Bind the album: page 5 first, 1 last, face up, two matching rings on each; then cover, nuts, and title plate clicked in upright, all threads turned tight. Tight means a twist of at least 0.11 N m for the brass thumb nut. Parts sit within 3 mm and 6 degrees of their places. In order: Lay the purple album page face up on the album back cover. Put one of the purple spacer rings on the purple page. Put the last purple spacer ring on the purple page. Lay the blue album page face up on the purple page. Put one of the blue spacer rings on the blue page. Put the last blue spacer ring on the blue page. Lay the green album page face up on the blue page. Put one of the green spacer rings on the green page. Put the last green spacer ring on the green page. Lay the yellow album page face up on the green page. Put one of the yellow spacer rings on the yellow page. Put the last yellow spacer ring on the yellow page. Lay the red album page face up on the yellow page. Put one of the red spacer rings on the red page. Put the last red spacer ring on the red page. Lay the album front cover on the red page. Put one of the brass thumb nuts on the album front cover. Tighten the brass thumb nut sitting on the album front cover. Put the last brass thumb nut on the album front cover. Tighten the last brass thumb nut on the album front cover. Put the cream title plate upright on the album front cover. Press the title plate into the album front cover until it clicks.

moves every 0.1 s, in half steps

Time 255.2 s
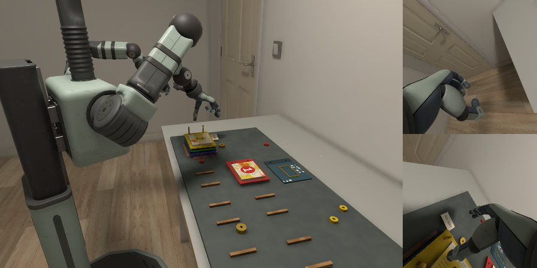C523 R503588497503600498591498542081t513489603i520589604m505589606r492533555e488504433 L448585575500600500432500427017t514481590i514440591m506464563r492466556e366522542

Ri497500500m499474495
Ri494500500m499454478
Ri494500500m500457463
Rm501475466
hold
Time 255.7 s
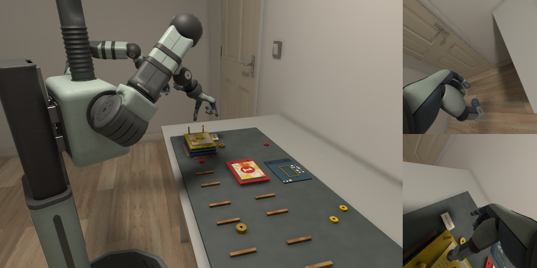C523 R503588497503600498591498542062t513489603i513589604m505538572r492533555e488504433 L448585575500600500432500427017t514481590i514440591m506464563r492466556e367522542

hold
Rm501500495
hold
hold
R514498478t500508501i500493501m500500499
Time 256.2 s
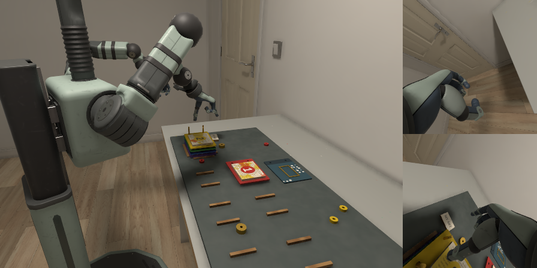C523 R503588497503600498591498542061t513489603i513589604m506537563r492533555e488504433 L448585575500600500432500427017t514481590i514440591m506464563r492466556e367522542

R533496456t500512497i500490498
R550502434t500514492i500488494
R559510421t500512488i500490489
R562514415502502501500t500511490i500491489
R566514413t500511494i500491493
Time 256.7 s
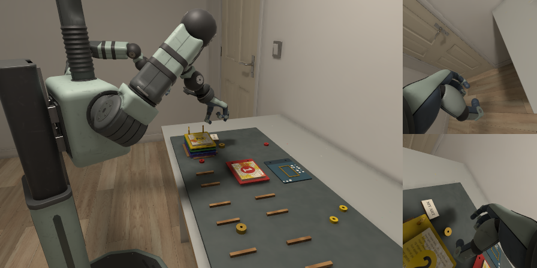C523 R516590481502600499591498541033t513508593i513571594m505537562r492533555e498503418 L448585575500600500432500427017t514481590i514440591m506464563r492466556e367522542

R566516413t501510498i501491497e550518411
R567516411t500502500i500499499
R567516411t500504499i500496499m500500499r500500499
R566516413t500500499i500497500m500500501r500501500
R566514413t500502499i500496500m500500501
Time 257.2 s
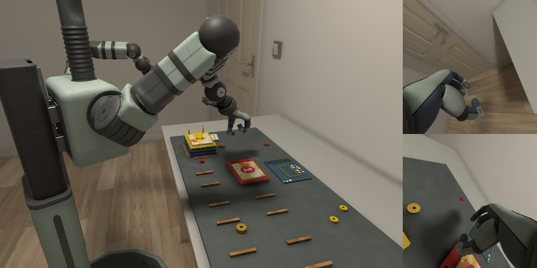C523 R533594458502600499591499541021t513517590i514563591m505537562r492534555e508508393 L448585575500600500432500427017t514481590i514440591m506464563r492466556e366523542

R566514413502502501500t500502500r500500501
R567516411t500501500i500497499m500500499r500499500e514550398
R567516411t500499500i500499500m500500499e508554402
R567516411t500499500e499554410
R566514413t501501501e492554418
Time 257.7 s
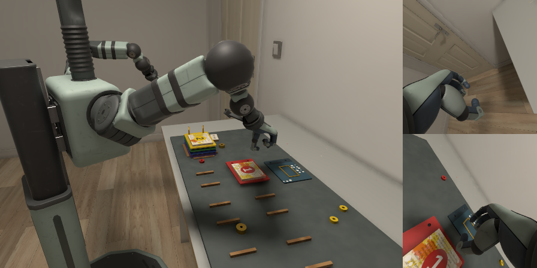C523 R550598436501600500592499540019t513517590i514560591m505537562r492533555e511520367 L448585575500600500432500427017t514481590i514440591m506464563r492466556e366522542

R566516413500500500500
R566516413t500501500
R566516413
R566514413500502500500r500501500
R565514415
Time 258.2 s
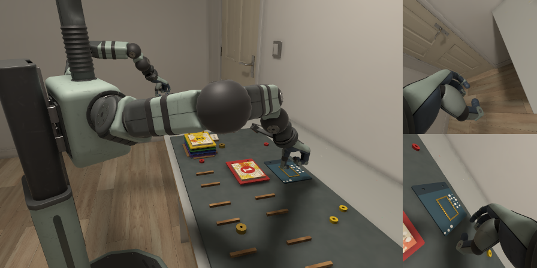C523 R568603413500600500592500540018t514519590i514560591m505537562r492533555e507534350 L448585575500600500432500427017t514481590i514440591m506464563r492466556e366522542

R565514415
R563516414
R563516414
R560516419
R555518428
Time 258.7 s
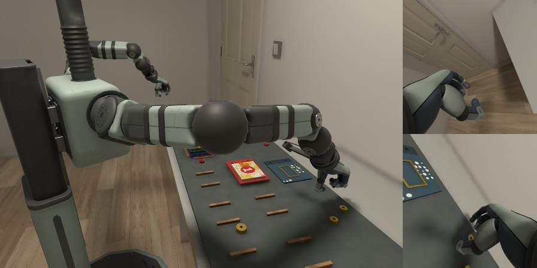C523 R584608391500600500592500539018t514519590i514560591m505537562r492534555e505540346 L448585575500600500432500427017t514481590i514440591m506464563r492466556e366522542

R541520445
R527520462
R511512481
R501502494
hold
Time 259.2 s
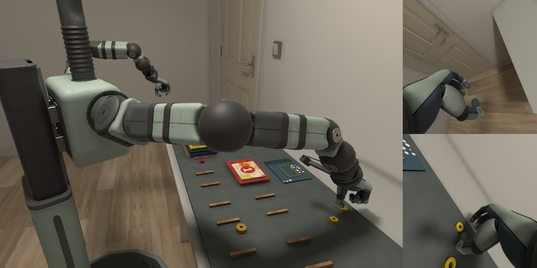C523 R591612382500600500592500540018t514519590i514560591m505537562r492534555e507540348 L448585575500600500432500427017t514481590i514440591m506464563r492466556e366522542

hold
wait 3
R495498502
hold
hold
hold
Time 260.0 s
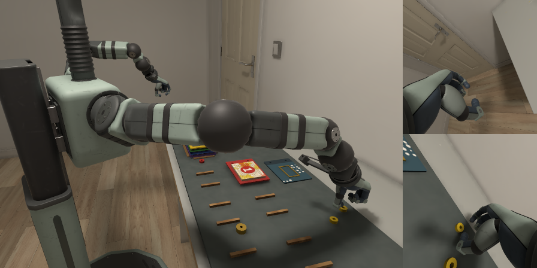C523 R591612383500600500592500539018t514519590i514560591m505537562r492534555e507540348 L448585575500600500432500427017t514481590i514440591m506464563r492466556e366522542

R497510505
R497522510
R498526508
R498522504t500502500i500499500
R497514501t501505500i501495500
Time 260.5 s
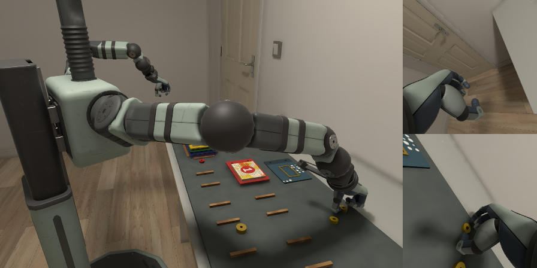C523 R591617384500600500592500539017t514519590i514560591m505537562r492534555e508541349 L448585575500600500432500427017t514481590i514440591m506464563r492466556e366522542

R497506501
Ri500495500
Rt500502500i500496500
Ri500496500
Rt500502500i500496500
